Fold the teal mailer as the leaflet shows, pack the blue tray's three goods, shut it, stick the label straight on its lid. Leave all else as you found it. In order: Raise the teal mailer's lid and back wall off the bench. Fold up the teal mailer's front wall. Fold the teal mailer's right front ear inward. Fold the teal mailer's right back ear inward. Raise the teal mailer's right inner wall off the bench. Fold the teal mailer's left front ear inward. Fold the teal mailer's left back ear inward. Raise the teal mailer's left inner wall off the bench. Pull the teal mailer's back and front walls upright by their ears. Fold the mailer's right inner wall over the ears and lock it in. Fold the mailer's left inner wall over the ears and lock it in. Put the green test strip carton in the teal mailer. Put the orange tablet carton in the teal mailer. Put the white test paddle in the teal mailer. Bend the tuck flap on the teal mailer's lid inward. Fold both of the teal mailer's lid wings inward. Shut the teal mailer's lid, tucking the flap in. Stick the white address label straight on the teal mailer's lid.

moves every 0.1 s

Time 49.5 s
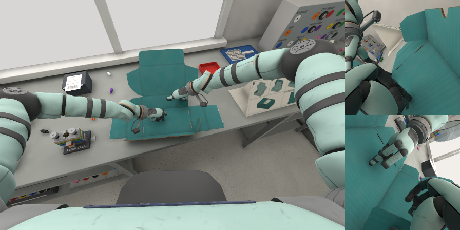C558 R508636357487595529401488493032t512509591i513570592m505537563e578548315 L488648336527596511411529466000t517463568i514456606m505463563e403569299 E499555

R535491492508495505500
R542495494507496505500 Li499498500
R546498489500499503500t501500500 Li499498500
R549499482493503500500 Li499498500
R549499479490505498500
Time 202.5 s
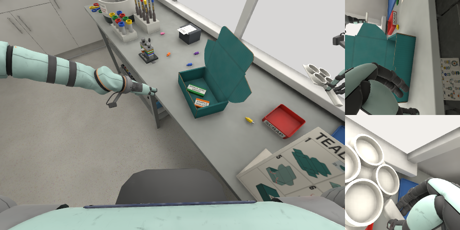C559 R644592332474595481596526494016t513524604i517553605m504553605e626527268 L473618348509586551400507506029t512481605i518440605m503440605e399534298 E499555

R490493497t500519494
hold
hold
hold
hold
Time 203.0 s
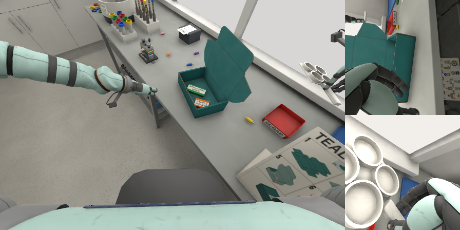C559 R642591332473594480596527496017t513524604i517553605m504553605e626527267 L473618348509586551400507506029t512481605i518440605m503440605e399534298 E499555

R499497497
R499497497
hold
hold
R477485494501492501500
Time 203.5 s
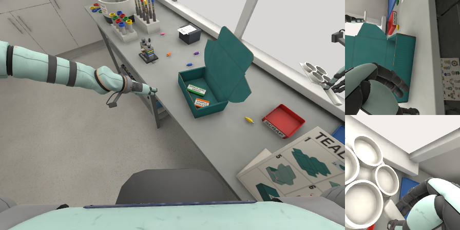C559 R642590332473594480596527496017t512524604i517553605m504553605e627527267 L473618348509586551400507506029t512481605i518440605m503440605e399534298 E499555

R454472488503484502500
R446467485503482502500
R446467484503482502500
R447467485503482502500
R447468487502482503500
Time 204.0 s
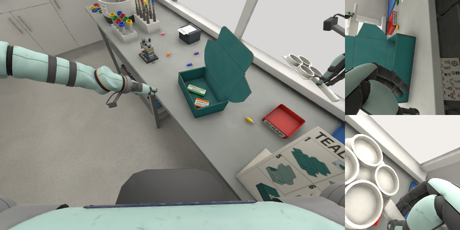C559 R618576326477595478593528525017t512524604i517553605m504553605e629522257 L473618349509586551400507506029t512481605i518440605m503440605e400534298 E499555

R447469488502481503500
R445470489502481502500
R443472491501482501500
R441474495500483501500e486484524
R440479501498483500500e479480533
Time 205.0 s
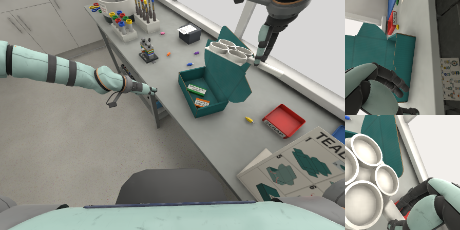C559 R555559328498594465563528572017t512524604i517553605m504553605e605507286 L473617348509586551400507506029t512481605i518440605m503440605e400533298 E499555

R467538527501507492500
R478547527502513492500
R486551527503516493500e461526534
R491552527504517492500e464532530
R492553527505518492500
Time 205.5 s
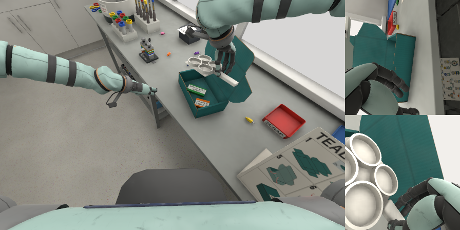C559 R543584343506594466582515556017t512524604i519553606m503553605e582516306 L473617348509586551400507506029t512481605i518440605m503440605e400533298 E499555

R492554527505518492500
R492553527505517492500
R492549525505516492500
R495530514503510495500
hold
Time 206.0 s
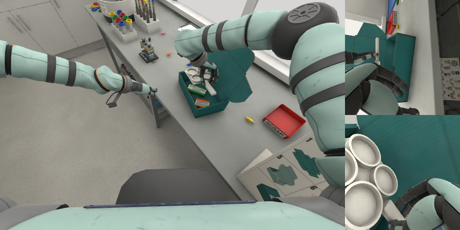C559 R540610356510595469595500530017t512524604i519553606m503553605e561536314 L473617348509586551400507506029t512481605i518440605m503440605e400533297 E499555

R501500499
hold
hold
R500499499501500500500
Rt503520493i498488496
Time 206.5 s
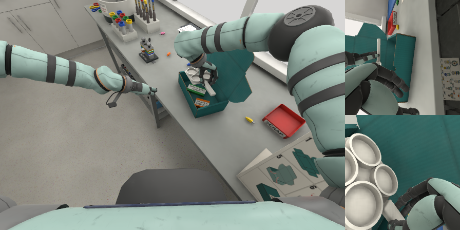C559 R539610357510595471595500530017t512524604i519553606m503553605e560536314 L473617348509586551400507506029t512481605i518440605m503440605e400533298 E499555

R502503500503500501500
R505512501507500502500
R506523501507500502500e508518501
R504531500e502526501
R501532499e496528501
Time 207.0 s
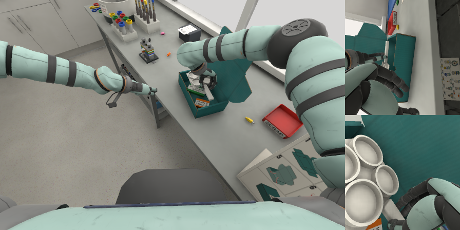C559 R541620358508597478595499530017t513524604i518553606m502553605e563543315 L473617348509586551400507506029t512481605i518440605m503440605e400534298 E499555

R500529499
R500523499
R500517498
R501512498
R501507498
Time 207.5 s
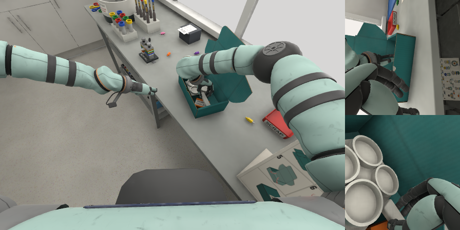C559 R541633358508597478595499530017t513524604i518553606m502553605e561552314 L473617348509586551400507506029t512481605i518440605m503440605e400533298 E499555

R501503499
hold
hold
hold
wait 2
R502498499
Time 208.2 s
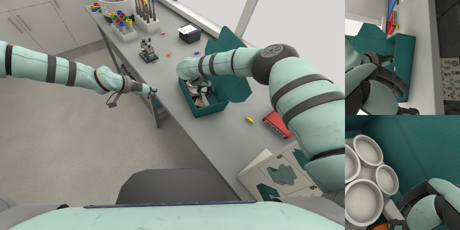C559 R541634358508597478595499530017t513524604i518553606m502553605e560553314 L473617348509586551400507506029t512481605i518440605m503440605e400533298 E499555

Rt501519494i500486495m501494498
hold
hold
Rt501510497i499493498m500497499
Rt501500500i499501500m499500500
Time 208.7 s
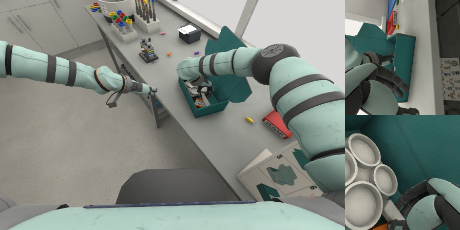C559 R541634358508597478595499530017t512524604i519553606m503553605e561553314 L473617348509586551400507506029t512481605i518440605m503440605e400533298 E499555

Rt501499500i499502500m499501500
Rt500499500i499502500m500502500
Rt500499500i500502500m500502500
R501499499t500498500i500503500m500503500
Rt500495500i500506500m500505500
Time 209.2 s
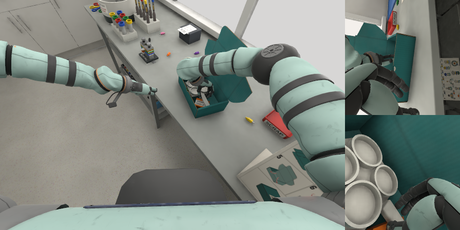C559 R541634358508597478595499530022t513521605i518556606m502556606e561553314 L473617348509586551400507506029t512481605i518440605m503440605e400533298 E499555

Rm501505500
Rt500498500i500503500
hold
hold
hold
R501488499
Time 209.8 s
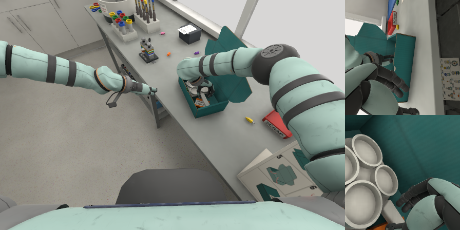C559 R541634358508597478595499530030t513518605i518561606m503561606e561553314 L473617348509586551400507506029t512481605i518440605m503440605e400533298 E499555

R500477499
R500466498
R501458498
R500454499
R499455497499498500500
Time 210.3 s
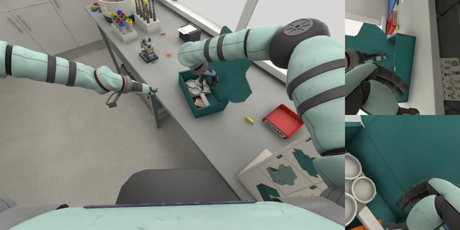C559 R541616358507597479595499530030t513518605i518561606m503561606e564539314 L473617348509586551400507506029t512481605i518440605m503440605e400533298 E499555

R496466488499488499500
R492477480500477498500
R490482476500472498500
R490483475500471499500
R490483474499471499500e519490494
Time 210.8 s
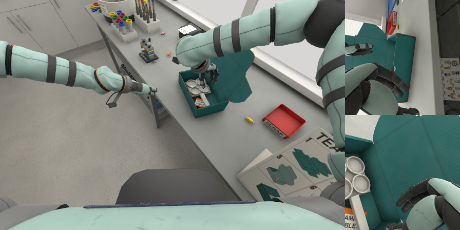C559 R537603349518597484575497566030t513518605i518561606m503561606e572526311 L473617348509586551400507506029t512481605i518440605m503440605e400533298 E499555

R490482475499471498500e516494495
R490483475499472498500
R490484475500472498500
R490483475500471498500
R491483475499471498500
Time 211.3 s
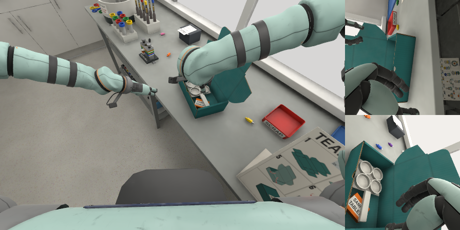C559 R531594336527596497528495596030t513518605i518561606m503561606e581522308 L473618348509586551400507506029t512481605i518440605m503440605e400534298 E499555

R491483475499472498500
R492484476500474499500
R495490485500484499500
hold
R500499499499500500500
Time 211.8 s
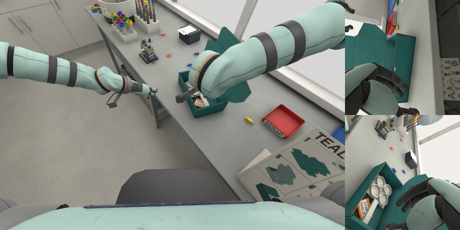C559 R528588327529595508492494600030t513518605i518561606m503561606e587521306 L473618349509586551400507506029t512481605i518440605m503440605e400534298 E499555

hold
L500498499
R500494498 L501493498
R500487498e499484496 L501486498e501490498
R501480498e498474493 L500479499e501484497
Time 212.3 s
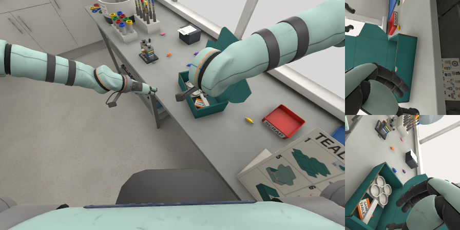C559 R528587327529596507492495600030t513518605i518561606m503561606e587519305 L473616348509586551400507506029t512481605i518440605m503440605e400532298 E499555

R501476498e499472493 L500476499501500500500e502481497
R500476498e499474494 L500477498e503481497
R500478499e498475495 L501478499e503481498
R500481499e498478496 L500481499e503483499
R501481500e499479496 L500481500e503483499
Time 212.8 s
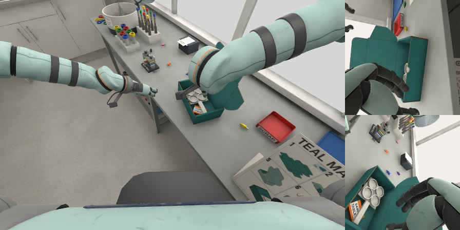C557 R528586331529595507492495600030t513518605i518561606m503561606e586515305 L473616353509585551400507506029t512481605i518440605m503440605e401533300 E499555

R500481500e499479497 L500481500e503483499
R500480499e499478497 L501480499e503482499
R501480498e499479497 L501480498e503482499
R501482499e499481498 L500482498e502484500
R500482499e499480498 L500482499e502483500
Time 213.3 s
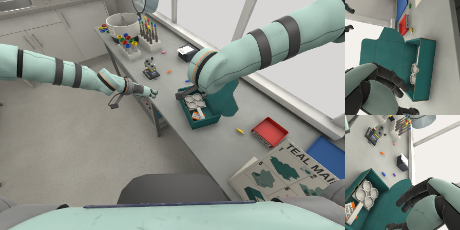C556 R528587334529595507493495600030t513518605i518561606m503561606e585514306 L473617356509585551400507506029t512481605i518440605m503440605e401534302 E499555

R500483499e498480498 L500483499e503484500
R500487499e498483500 L500487499e502488501
Re498491502 L500494499499500500500e501495502
hold
L501500499
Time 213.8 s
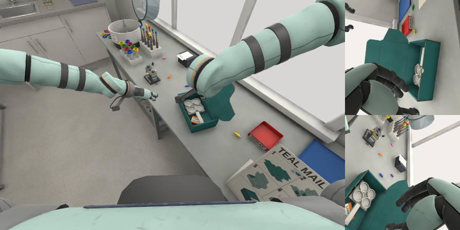C555 R528590336529595507493495600030t513518605i518561606m503561606e584515307 L473620357509586550400507506029t512481605i518440605m503440605e402537303 E499555

hold
R501497499
hold
B502503496
B504508488
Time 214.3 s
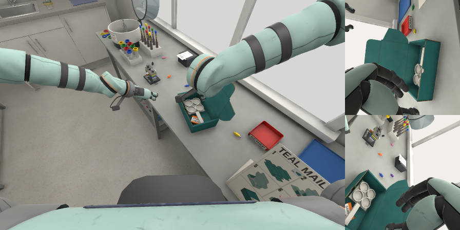C555 R528590335529595507493495600030t513518605i518561606m503561606e584515307 L473620357509586550400507506029t512481605i518440605m503440605e402536304 E499555

B507514479
B510520470
B513525462
B516530455
B518535448
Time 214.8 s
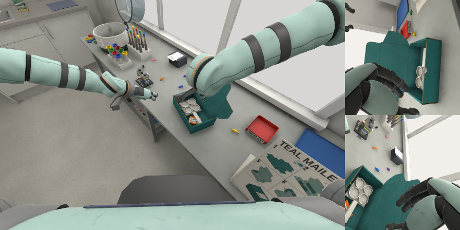C555 R528590336529596507493495600030t513518605i518561606m503561606e583515308 L473620357509586551400507506029t512481605i518440605m503440605e401536304 E499555

B521539442
B523542436
B525545431
B527548427
B529550424
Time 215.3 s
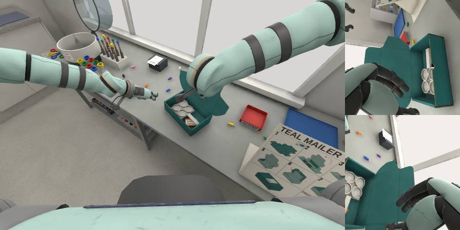C555 R528590336529596507493495600030t513518605i518561606m503561606e584515308 L473620357509586551400507506029t512481605i518440605m503440605e402536304 E499555

B530552421
B530553419
B530552419
B530552420
B529551422
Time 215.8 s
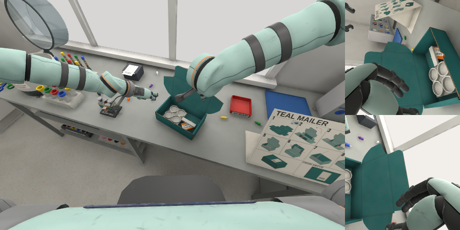C555 R528590336529595507493495600030t513518605i518561606m503561606e585515307 L473620357509586551400508506029t512481605i518440605m503440605e403536304 E499555

B528550423
B527548427
R502499499 B526546431
B523542436
B521538442
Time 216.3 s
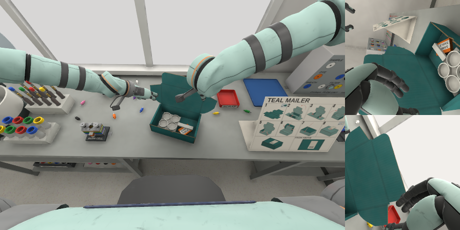C555 R528590336529595507493495600030t513518605i518561606m503561606e585515307 L474620357509586550400508506029t512481605i518440605m503440605e403536303 E499555

B519534449
B516530455
B513525462
B510519471
B507513480
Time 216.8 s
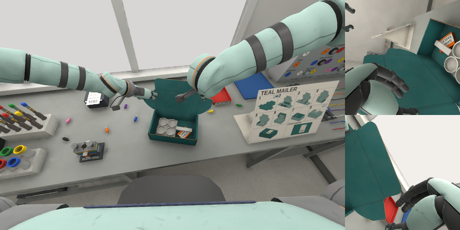C555 R528590335529595507493495600030t513518605i518561606m503561606e585515306 L474620357509586550400508506029t512481605i518440605m503440605e403536302 E499555

B504508488
hold
hold
hold
hold
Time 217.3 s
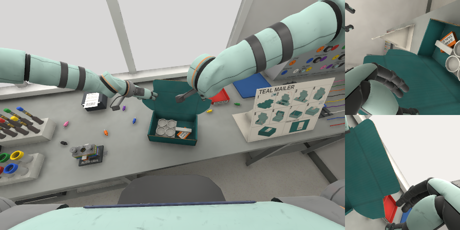C555 R528590335529595507493495600030t513518605i518561606m503561606e584515307 L473620357509586551400507506029t512481605i518440605m503440605e402536303 E499555

hold
hold
R501517498500487499500t500497500i500502500m500503500 L515492483498489496500t500503500i500497500m500498500
R503535496500474499500t500496500i500504500m500504500 L531485466495478492500
R506541495500470499500 L537482460494475491500
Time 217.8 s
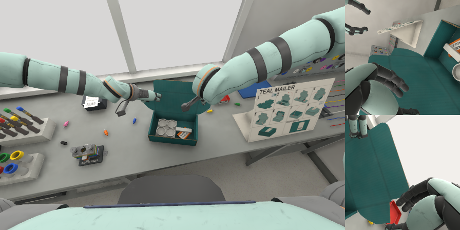C555 R528595335529595510479496598032t513517605i518562606m503562606e590523308 L478618352507587549401512494031t512482605i518439605m503439605e401538302 E499555

R507541495500470499500 L537481460494475491500
R506541496500470499500e526534493 L536482461494475491500e514523510
R504541497501470499500e522528492 L533482465495475490500e523522514
R503542497501469499500 L526482482495474490500
R504542497500469499500 L519482502494474491500
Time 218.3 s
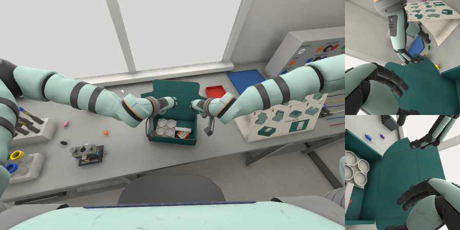C555 R530621335520594527426497567038t513514605i518565606m503565606e601541305 L497608332501592539422525442034t512484605i518437605m503438605e408550307 E499555

R504542497500469498500 L511483525494474491500
R504541496500469498500 L504482544495474491500
R504541497500470499500 L501482551495475490500e515494506
R504537497500472499500 L500482552495475490500e519492507
R503522497500483499500 L500482552495475491500
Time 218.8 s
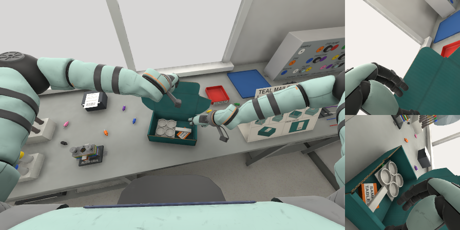C555 R532642334507594534402500521038t513514605i518565606m503565606e603551304 L501600351501596529459527413034t512484605i518437605m503438605e418549312 E499555

R501507498499494500500 L500483549496476492500
L499488530498485495500
L499495509500495498500
hold
hold
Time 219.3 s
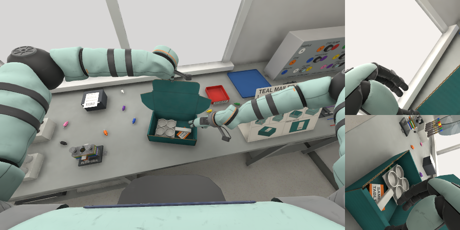C555 R532646333504594534401500511038t513514605i518565606m503565606e603552304 L501595367503597523488524404034t512484605i518437605m503438605e425548313 E499555

hold
R499498499
L498499500
L498499501
hold
